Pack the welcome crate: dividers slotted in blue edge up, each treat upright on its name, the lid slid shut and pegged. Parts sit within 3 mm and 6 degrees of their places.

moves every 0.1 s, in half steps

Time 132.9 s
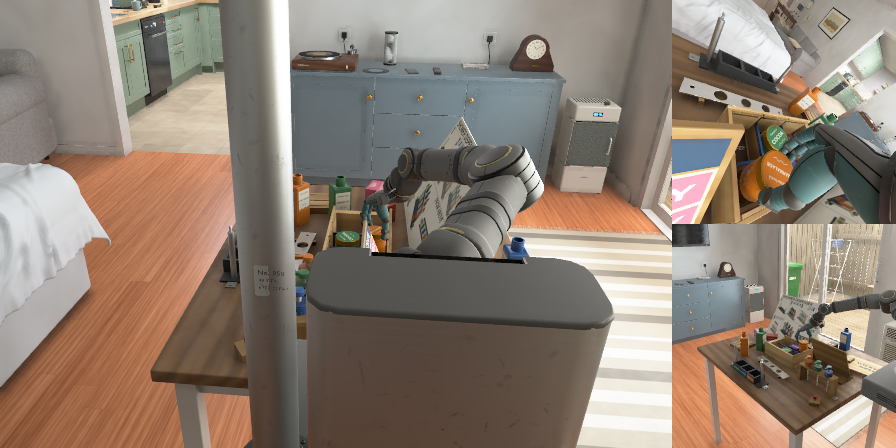C526 R520644529499600498443501582044t512509605i518566605m503565605e560576437

R502520500
R500520500
R500524500
R500530500
R500532500
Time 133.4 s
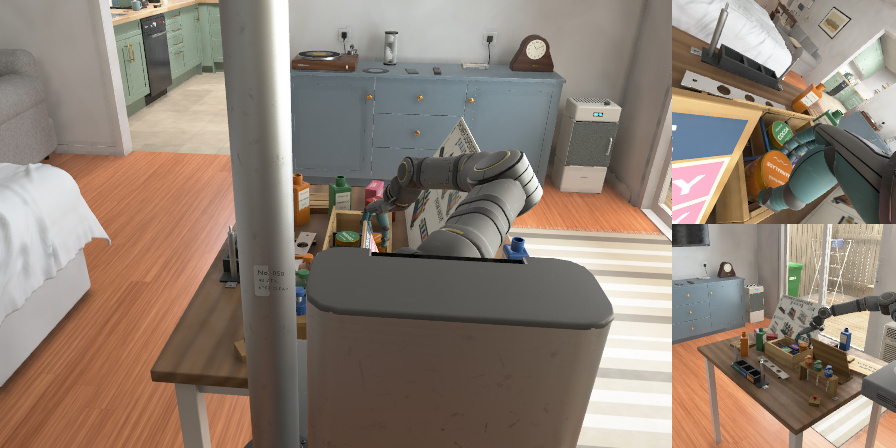C526 R521649529499600498443501582044t512509605i518566605m503565605e560578438

R500530500
hold
hold
hold
hold
Rt499496500i500504500m500503500
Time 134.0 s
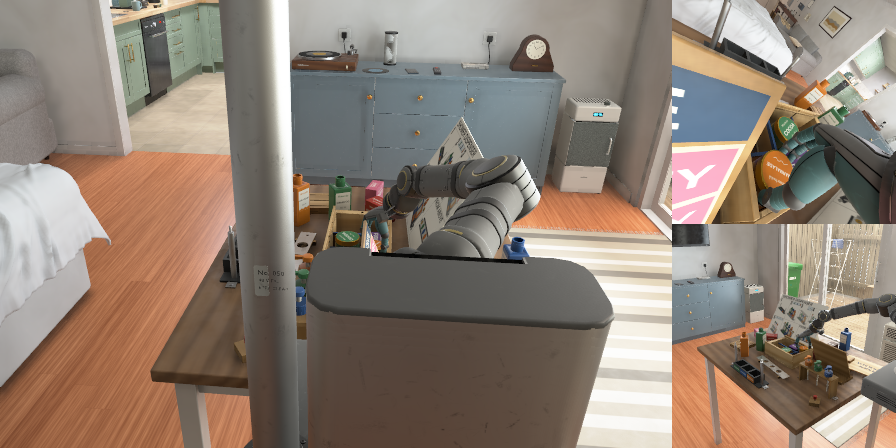C526 R520653529499600498443501582044t512509605i518566605m503565605e560580439

Rt499494500
Rt499493499i500504500m500503500
R500500500t499493499m500502500
Ri500501500m500501500
R501500498t499496500i500499500
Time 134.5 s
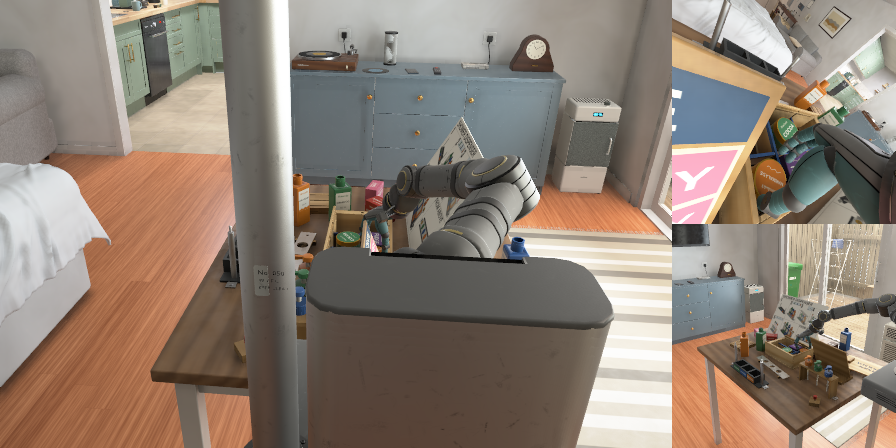C526 R520653529499600498443501582053t512504604i518571606m503569605e560580439

Rt500498500
Rt500501500
Rt501503500
Rt502505501
Rt501503500
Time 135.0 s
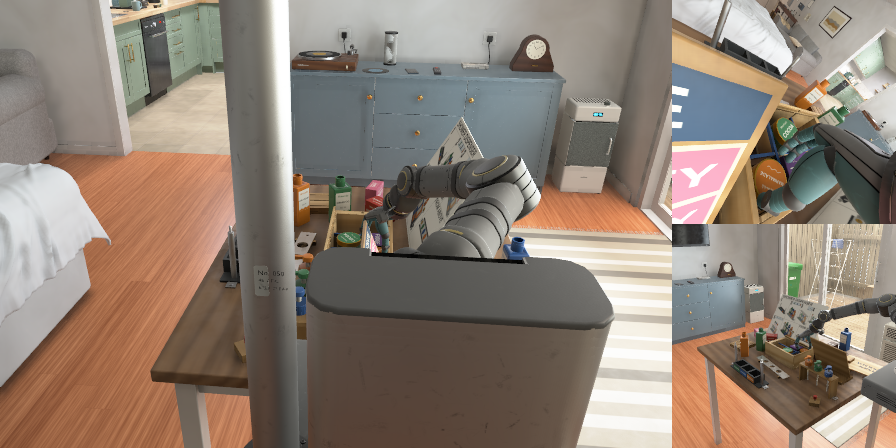C526 R521653529499600498443501582050t512507605i518570606m503569605e560580439

Rt500501500
Rt499499500
Rt499498500
R500486500
R500464500
R500444500
R500438500e503476489
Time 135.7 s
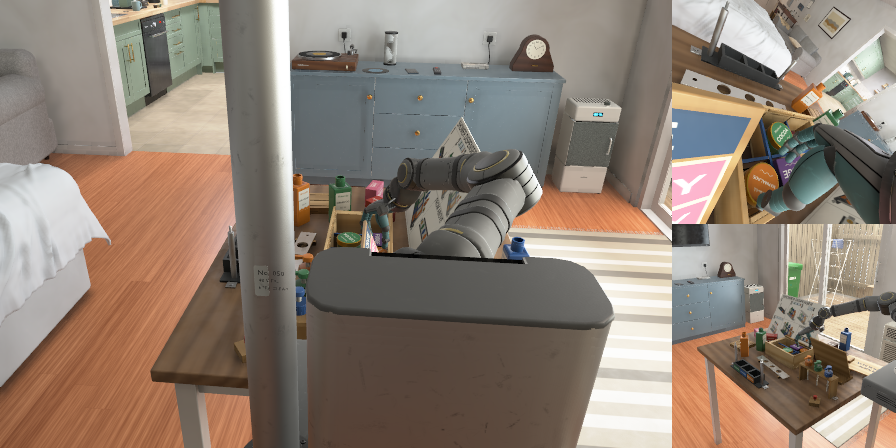C526 R520647529499600498443501582051t512506605i518570606m503569605e560578438

R500448500
hold
hold
hold
hold
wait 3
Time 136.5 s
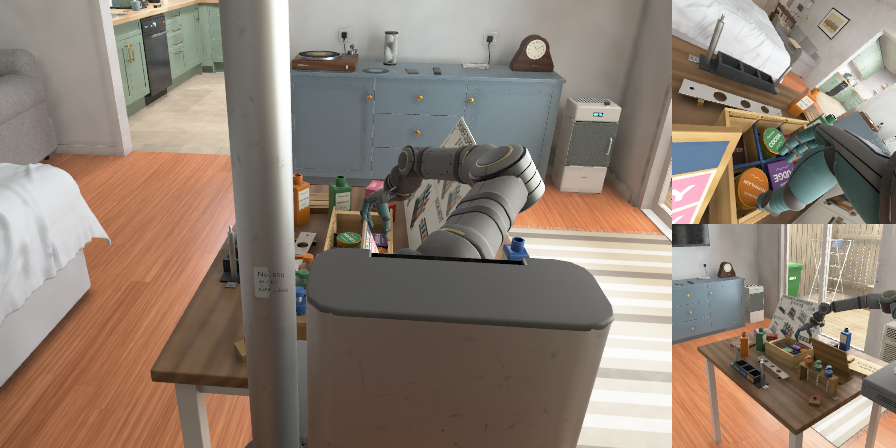C526 R520642529499600498443501582051t512506605i518570606m503569605e560575437

R504500501500514498500t501500500m500501500
R508502506500532494500t501506500i500496500m500499500
R513506509501550489500t501501500i500501500m500501500
R516508513501562487500t501503500i500498500m501500500
R518508514503568487500t500500499i500502500m500502500
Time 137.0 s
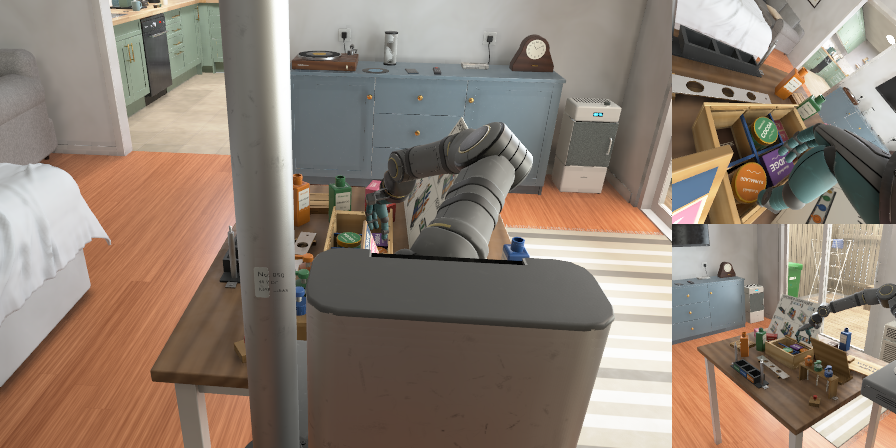C526 R522644530504600498468504595047t513509605i518568606m503569605e554568438

R518506514505570486500m500501500
R520504515507570486500t500499500e403458515
R520504515509572485500e407476516
R520504515509572485500
R519504516511572485500
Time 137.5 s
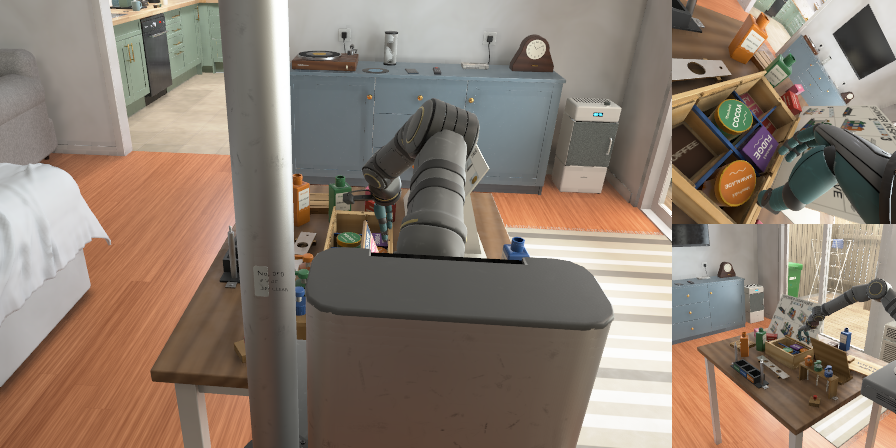C526 R527645533513599497517500599049t513508605i518570606m503570605e536560441

R519504516513572486500
R517506516515570486500
R518508514515568486500
R516510514513566486500
R518514514515566486500
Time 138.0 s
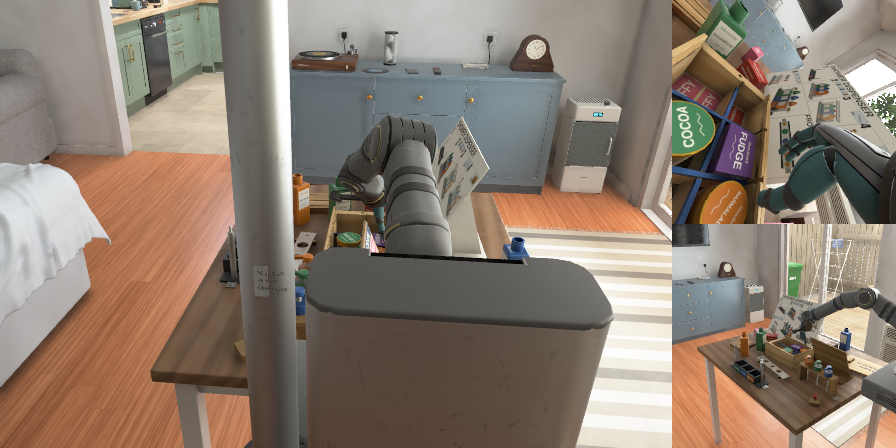C526 R531647536521598498561488579049t513508605i518570606m503570605e523566446

R516522513515564486500
R513530509512548489500
R507534504507530494500
R504530501
R502524500
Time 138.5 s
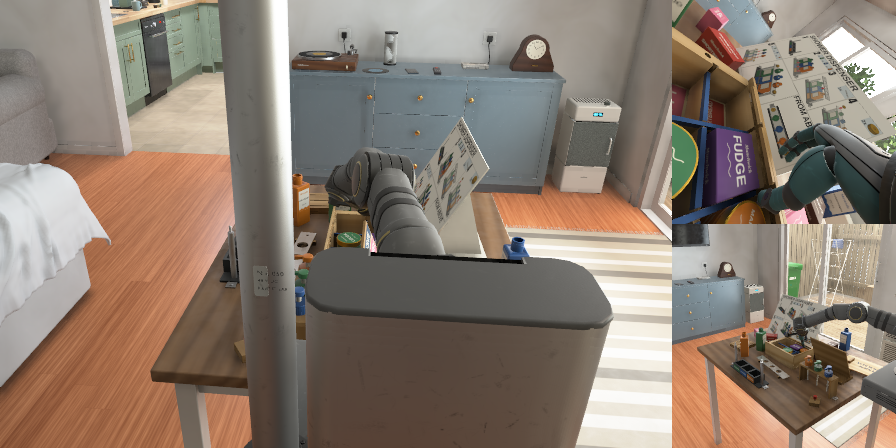C526 R533652538526596498579480558049t513508605i518570606m503570605e516582450

R500516498
R500514498
R500512498
R500512498
R500504500t500497500
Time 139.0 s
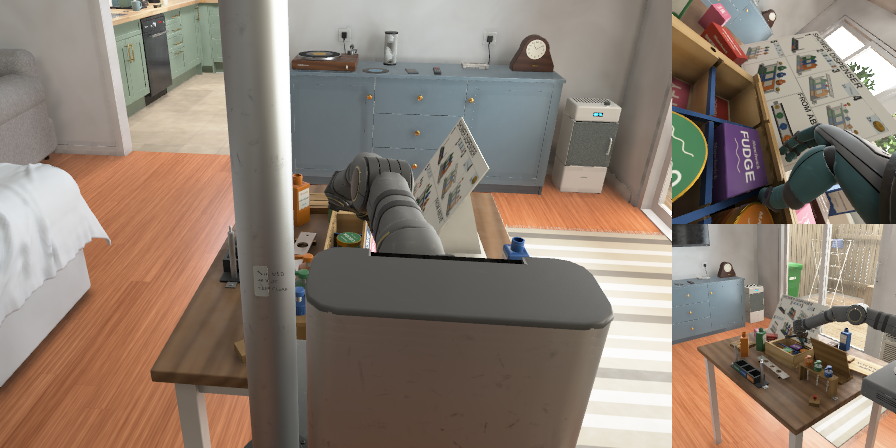C526 R533655538526596497579480558047t513510605i518570606m503570605e516584450

R502496500
R502482500
R502470500t500497500
R502452500t500499500
R502442500
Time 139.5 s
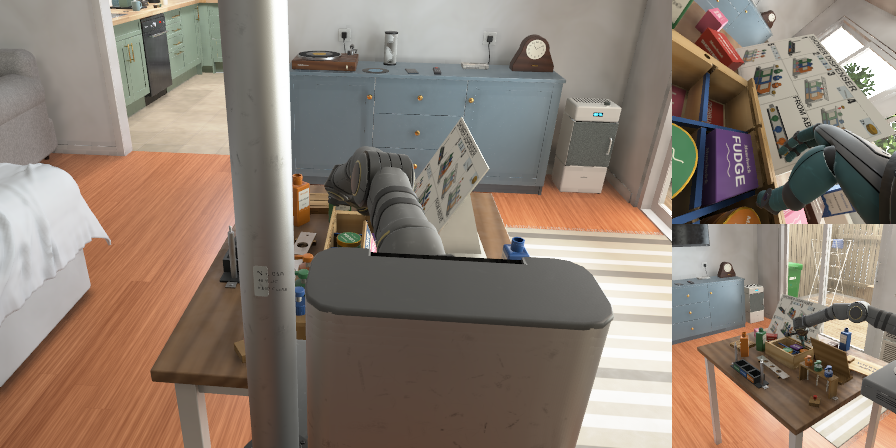C526 R533650538526596498579480558050t513507605i518570606m503570605e516581450

R502440500t500501500
R502448500
R502466500
hold
hold
